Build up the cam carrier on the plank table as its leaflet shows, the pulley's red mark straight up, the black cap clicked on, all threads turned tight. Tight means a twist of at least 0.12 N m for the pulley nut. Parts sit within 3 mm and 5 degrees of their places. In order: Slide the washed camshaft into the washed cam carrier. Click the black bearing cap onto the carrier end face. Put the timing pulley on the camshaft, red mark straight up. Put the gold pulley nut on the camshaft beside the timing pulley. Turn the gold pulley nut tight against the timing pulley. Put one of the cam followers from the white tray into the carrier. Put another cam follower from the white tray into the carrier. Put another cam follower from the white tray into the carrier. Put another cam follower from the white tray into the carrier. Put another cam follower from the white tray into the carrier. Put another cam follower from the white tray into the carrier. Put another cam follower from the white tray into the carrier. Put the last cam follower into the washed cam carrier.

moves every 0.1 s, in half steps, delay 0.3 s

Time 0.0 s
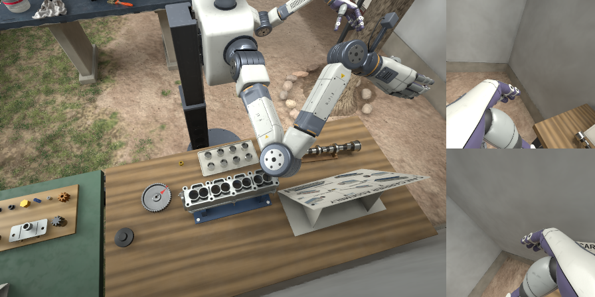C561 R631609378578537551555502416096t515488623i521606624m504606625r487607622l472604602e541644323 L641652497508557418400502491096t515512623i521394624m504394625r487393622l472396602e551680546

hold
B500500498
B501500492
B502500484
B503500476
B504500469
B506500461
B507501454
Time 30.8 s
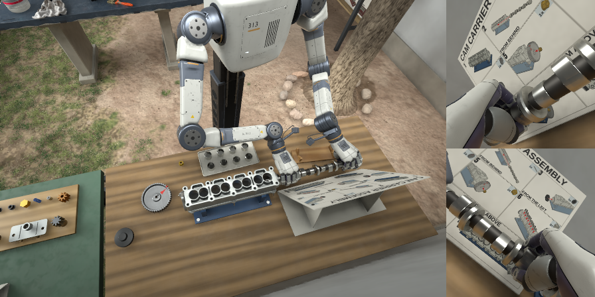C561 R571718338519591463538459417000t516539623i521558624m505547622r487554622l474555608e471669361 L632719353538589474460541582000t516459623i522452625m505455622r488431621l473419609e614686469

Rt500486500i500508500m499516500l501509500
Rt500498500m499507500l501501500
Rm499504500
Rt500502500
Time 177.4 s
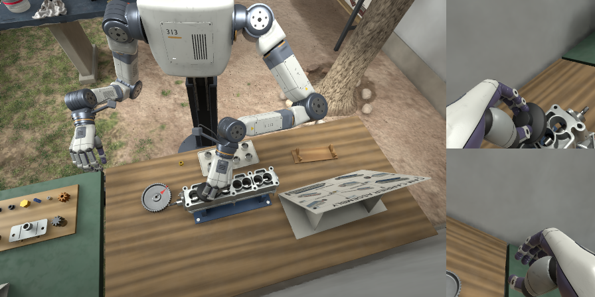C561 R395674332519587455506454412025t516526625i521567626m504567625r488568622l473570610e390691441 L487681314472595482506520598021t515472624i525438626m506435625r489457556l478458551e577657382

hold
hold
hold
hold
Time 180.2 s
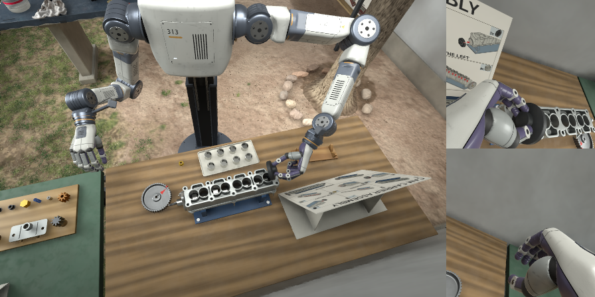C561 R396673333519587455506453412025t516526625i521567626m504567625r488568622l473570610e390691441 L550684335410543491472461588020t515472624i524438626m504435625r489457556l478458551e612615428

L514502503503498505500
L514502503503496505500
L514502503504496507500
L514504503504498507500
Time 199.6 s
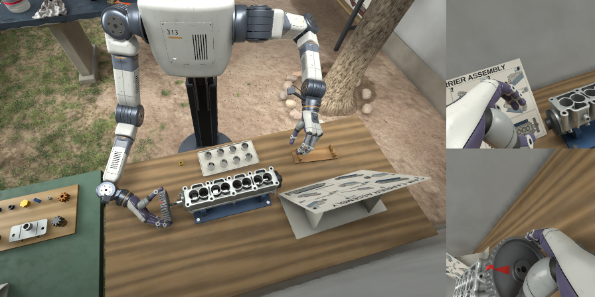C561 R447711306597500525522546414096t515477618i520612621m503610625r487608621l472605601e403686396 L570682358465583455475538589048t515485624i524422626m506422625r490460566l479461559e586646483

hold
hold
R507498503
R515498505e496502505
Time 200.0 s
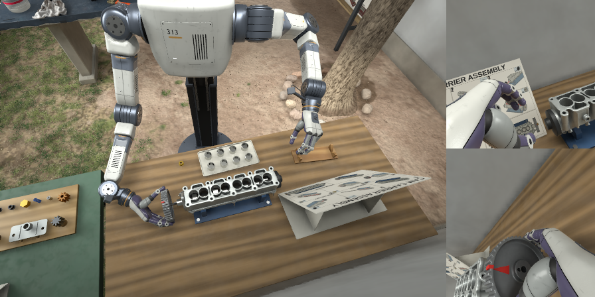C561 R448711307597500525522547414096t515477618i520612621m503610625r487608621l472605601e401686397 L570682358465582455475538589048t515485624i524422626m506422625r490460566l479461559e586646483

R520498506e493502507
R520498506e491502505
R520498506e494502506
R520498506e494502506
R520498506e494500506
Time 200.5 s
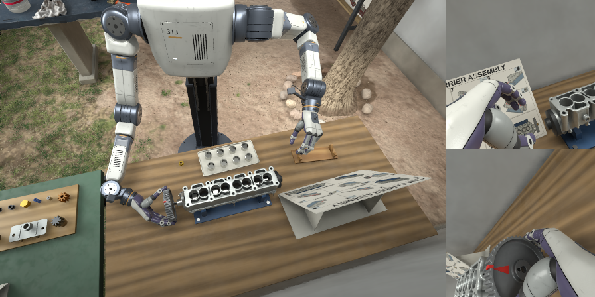C561 R451711307597500525522547414096t515476618i520612621m503610625r487608621l472605601e401687398 L570682358465582455475538589048t515485624i524422626m506422625r490460566l479461559e586646483

R520498506e495500503
Re497500502
R509498504i498473506m503470500r502487503l500501500
hold
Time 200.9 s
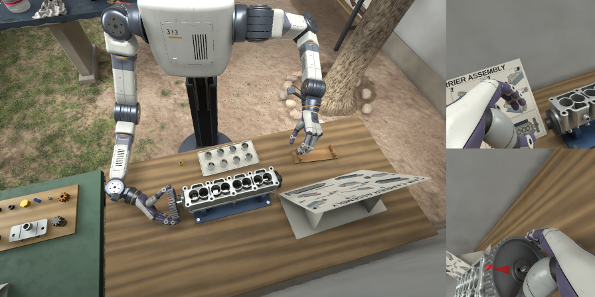C561 R454711309597500525522546414096t515476618i520612621m503610625r487608621l472605601e399687399 L570682358465582455475538589048t515485624i524422626m506422625r490460566l479461559e586646483

hold
R509498504508498502500l500498501
R509498504517498504500
R509498504509498504500
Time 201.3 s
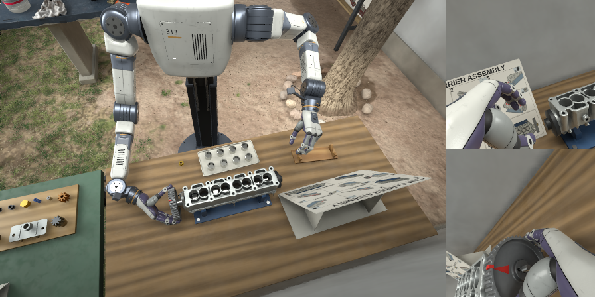C561 R455711309597500524522546414096t515476618i520612621m503610625r487608621l472606601e399687400 L569682358465583455475538589048t515485624i524422626m506422625r490460566l479461559e586645483

R507498503494500499500
R507496503481500495500
R508496505474498492500i499473506l500501499
R508496505472498493500
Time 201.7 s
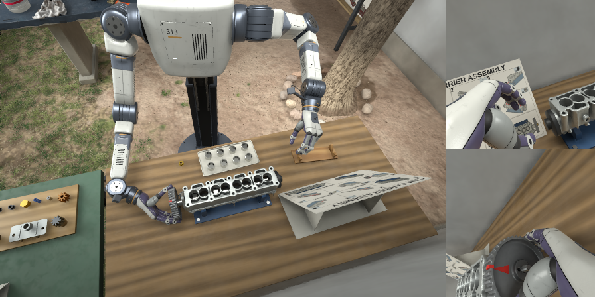C561 R455711309597500525521552417096t515477618i520612621m503610625r487608621l472604602e398686399 L569682358465583455475538589048t515485624i524422626m506422625r490460566l479461559e586645483

R508496505474498492500
R508496505491500496500e496500500
R508498505508498502500e476496499
R507498503518498506500e472494496
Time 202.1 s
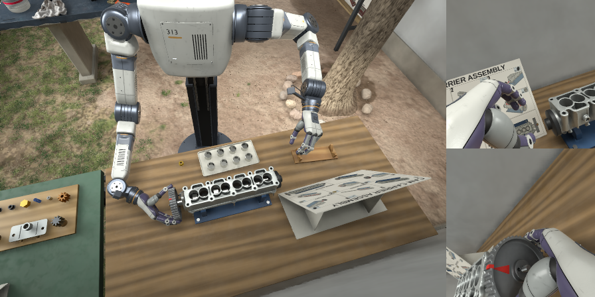C561 R455711309597500525523539411096t515477618i521611621m503610625r487608621l472605602e400687400 L569682358465583455475538589048t515485624i524422626m506422625r490460566l479461559e586645483

R507498503518498506500
hold
hold
hold
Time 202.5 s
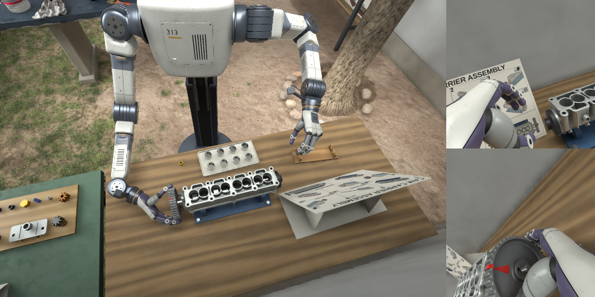C561 R455711309597500525523539411096t516477618i521611621m503610625r487608621l472605601e397687400 L569682358465583455475538589048t515485624i524422626m506422625r490460566l479461559e586646483

R507498503t498522506i499480506m502483502r501491502
R504498502t499507502i499493502m501492501r501497501
Rt500499499i500501499m500501499r500501499l500501499
Rt500496497i500502498m500502498r500503498l500503498
Rt500495496i500504497m500504497r500504497l500506496
Rt503490491i500511491m501512490r501512492l500510492
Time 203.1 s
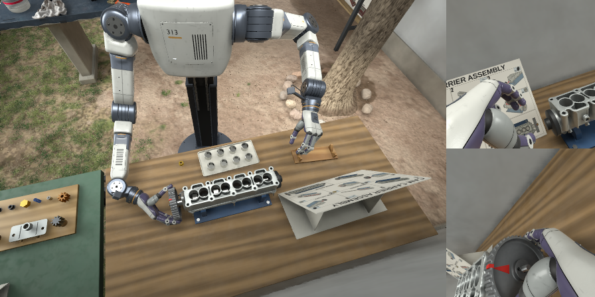C561 R455711309597500525522543413096t516477618i521613620m503612624r487610620l472605601e396686400 L569682358465583455475538589048t515485624i524422626m506422625r490460566l479461559e586646483

R501502502t498493493i500512491m501512489r501510493l499510492
Rt499498498i500506496m501508493r500509494l499508493
Rt499503502r500504497
Rt500503503i500498502m500499501l500503498
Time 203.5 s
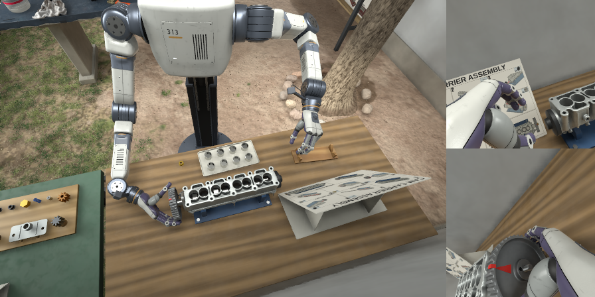C561 R456711309597500525523543413096t517467611i521621614m503620617r487619614l472613595e397686399 L570682358465582455475538589048t515485624i524422626m506422625r490460566l479461559e586646483

Rt500502501r500501499
hold
hold
hold
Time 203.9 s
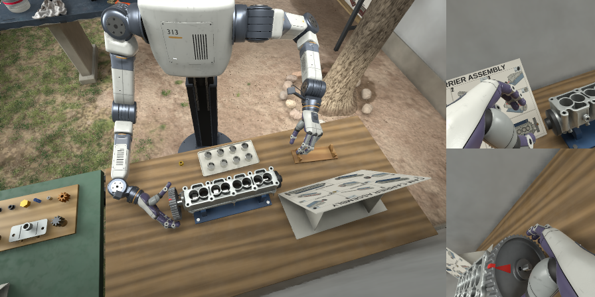C561 R456711309597500525523543413096t515469612i521624612m504625613r487624610l471620589e397686400 L570682358465582455475538589048t515485624i524422626m506422625r490460566l479461559e586646483

hold
R499500498t500501501
hold
Rt499501501
Rt499500500
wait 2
R482500494
R463500490
R444500485
R439502485
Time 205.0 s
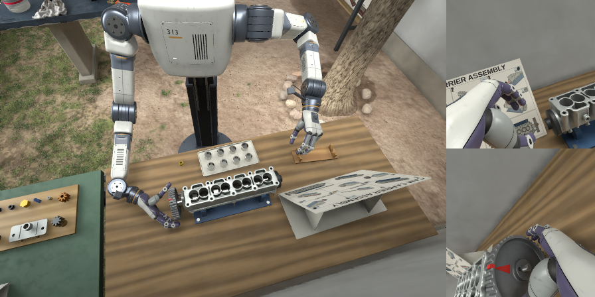C561 R455711309597500525523543413096t515470612i521624612m504624614r487625610l471619590e397686399 L570682358465582455475538589048t515485624i524422626m506422625r490460566l479461559e586646483

R447500486
R458500488
R477500493
hold
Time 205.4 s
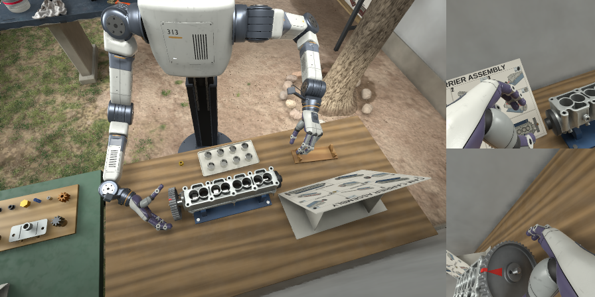C561 R447711307597500525523543413096t515470612i521624612m504624614r487625610l471619590e393684397 L570682358465582455475538589048t515485624i524422626m506422625r490460566l479461559e586646483

hold
R500500500
Rt500501501i499497502m500493502r500498501
Rt501506505i497492506m500462503r500476507l500493506
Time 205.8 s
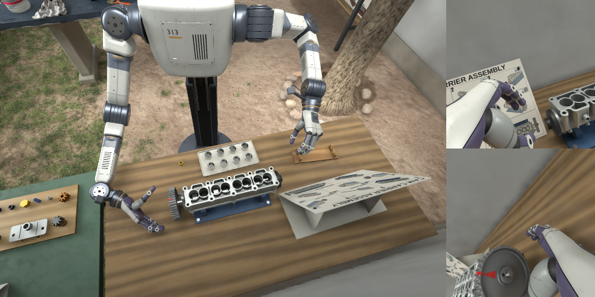C561 R441711305597500525523543413096t515470612i521624612m504624614r487625610l471619590e391683395 L570682358465582455475538589048t515485624i524422626m506422625r490460566l479461559e586646483

Rt501512508i496486509m501432485r500436497l502463516
Rt498516509i496485509m502434466r502425471l506430500
Rt501512506m503460461r503445454l507431466
Rl505461454
Rt501503501r501496484l502490472
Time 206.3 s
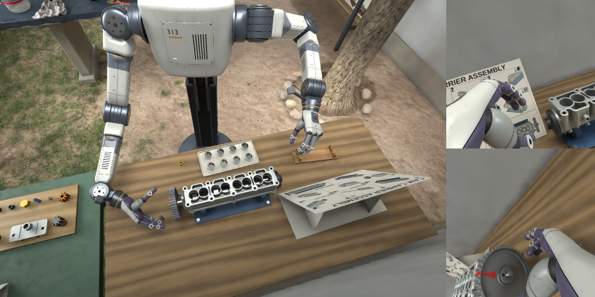C561 R441711305597500525523543413096t515478618i517614620m504568609r487577614l473594606e391683395 L570682358465582455475538589048t515485624i524422626m506422625r490460566l479461559e586646483

Rm500499496r500500496
R500496500t499511502i499494502r500500495l500501496
R500478500t500517502i500488502
R501456502t500515501i500488501
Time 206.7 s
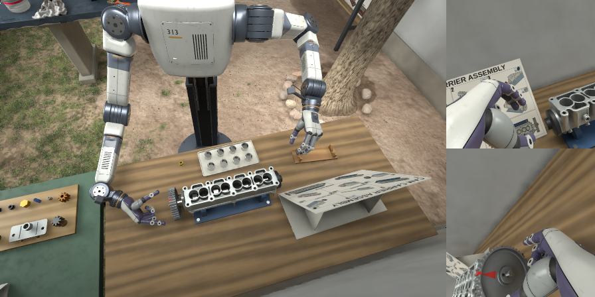C561 R441711305597500525523543413072t515488623i516606624m507543576r490540571l479538563e391683395 L570682358465582455475538589048t515485624i524422626m506422625r490460566l479461559e586646483

R499430503t500511500i500489500
R500412504499498503500t500510499i500490499
R502404511495496508500t500513500i500488500
R504408521489494513500t500513500i500488500
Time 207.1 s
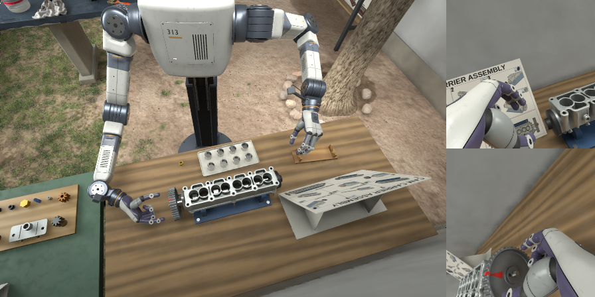C561 R441706305597500525523543413048t515504625i515593626m506543574r490540566l478539560e390683396 L570682358465582455475538589048t515485624i524422626m506422625r490460566l479461559e586646483

R506424534483490522500t500510500i500488500
R507442542479488527500t500501500i500496500e452484518
R510462548477486531500t501513497i501485497m500500498r500501498l501500498
R511478549478486532500t500500499i500498500m500501500r500500499l501500500
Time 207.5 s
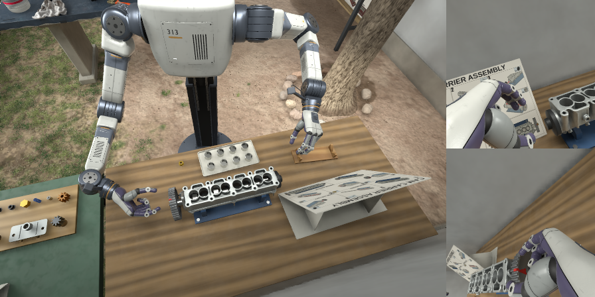C561 R441689308596508527522541411027t515518625i515579625m506543574r490540566l478539559e384682399 L570682358465582455475538589048t515485624i524422626m506422625r490460566l479461559e586646483

R510486548478486532500t501514497i501485497m500500498r500500498l500500499
R510490548478486532500t499496501i499503501m500500501r500500501l500500501
R511492549477486531500t501509499i501491498m500500499r500500499l500500499
R511494549479484531500t499493502i499507502m500500501r500500501l500500501
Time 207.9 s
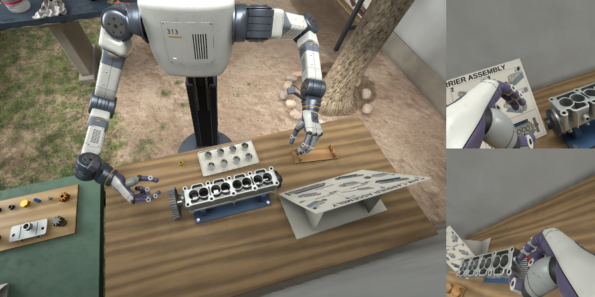C561 R443683318589532533522532408016t515525623i516569624m506544573r490540565l479539559e376679402 L570682358465582455475538589048t515485624i524422626m506422625r490460566l479461559e586645483

R511496549478484532500m500500501
R513496548478486532500
R514496550477486531500
R512498551478486532500
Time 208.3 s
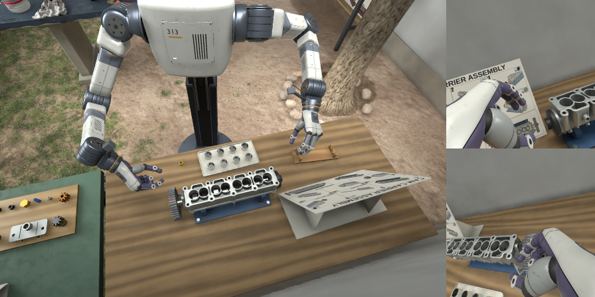C561 R445682327576555534525524406012t515527624i516566625m506543573r490540565l478539559e370677405 L570682358465582455475538589048t515485624i524422626m506422625r490460566l479461559e586645483

R514502553478486532500
R512506551478486532500
R514510550478486532500
R514518550478486532500
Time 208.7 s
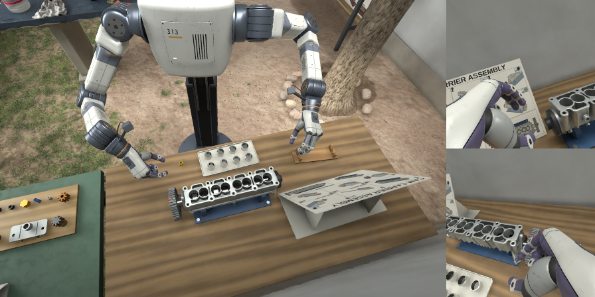C561 R447683336559575530529515406019t515523625i515571626m506543574r490540566l478539559e365674407 L570682358465582455475538589048t515485624i524422626m506422625r490460566l479461559e586645483

R514526553478486532500
R514538553479486531500
R514552553479486531500
R514568550478486530500
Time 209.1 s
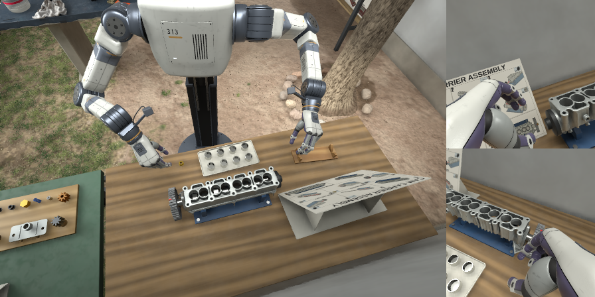C561 R449686346539590522535508407019t515523625i515571626m506543574r490540566l478539559e363673408 L570682358465582455475538589048t515485624i524422626m506422625r490460566l479461559e586645483

R513580544481488526500
R511588538484490524500
R508590533486492520500
R507588531487492517500
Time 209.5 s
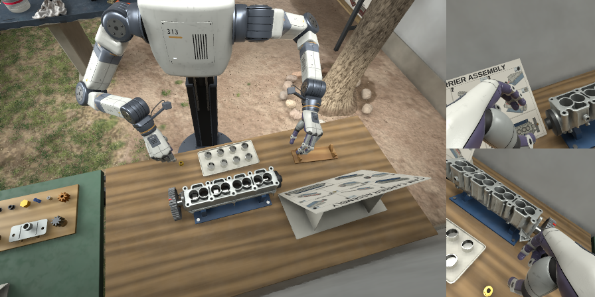C561 R450697355518598511543503410019t515523625i515571626m506543574r490540566l478539559e364675413 L570682358465582455475538589048t515485624i524422626m506422625r490460566l479461559e586645483

R506572525489494513500
R506552517493494511500
R504526510
R502510503
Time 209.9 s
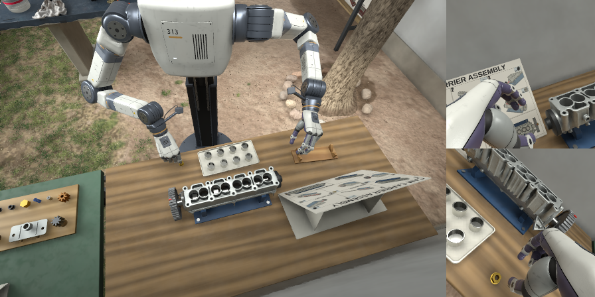C561 R451714361504600503548501412019t515523625i515571626m506543574r490540566l478539559e366678421 L570682358465582455475538589048t515485624i524422626m506422625r490460566l479461559e586645483

hold
hold
hold
R499508498498488501500
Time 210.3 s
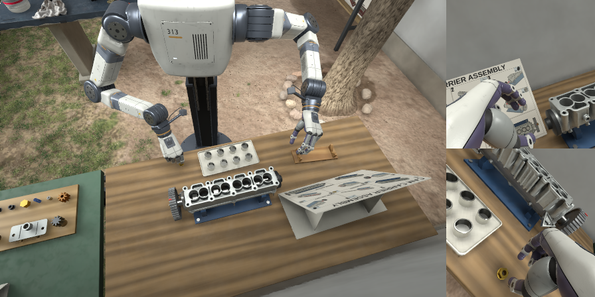C561 R452719363500600501549500413019t515523625i515571626m506543574r490540566l478539559e367680424 L570682358465582455475538589048t515485624i524422626m506422625r490460566l479461559e586645483

R499518498498476501500
R500526500500464500500
R500526500501460497500
R500530500500458500500
R500532500500460500500
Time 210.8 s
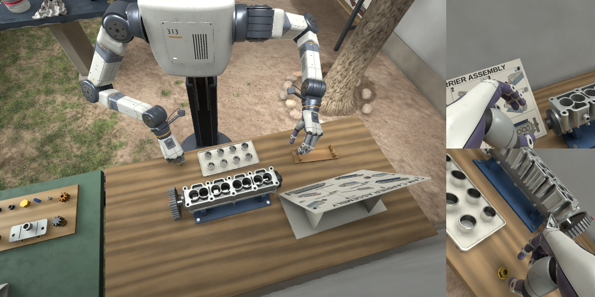C561 R452721363500600500558500418019t515523625i515571626m506543574r490540566l478539559e365678423 L570682358465582455475538589048t515485624i524422626m506422625r490460566l479461559e586645483

R501532502500470500500
R498530501499482498500
R500528500
R500526500
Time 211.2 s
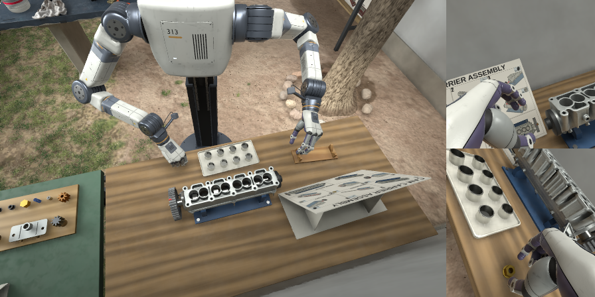C561 R452727363500600500578500437019t515523625i515571626m506543574r490540566l478539559e361674417 L570682358465582455475538589048t515485624i524422626m506422625r490460566l479461559e586645483

R500516500502500499500
R500508500
hold
hold
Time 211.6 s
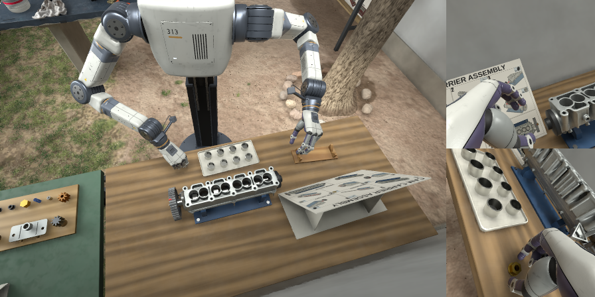C561 R452732363500600500581500441019t515523625i515571626m506543574r490540566l478539559e360673416 L570682358465582455475538589048t515485624i524422626m506422625r490460566l479461559e586645483

Rt501507500i500494500
hold
Ri500494500
Rt500506500i501493500
Ri501493500
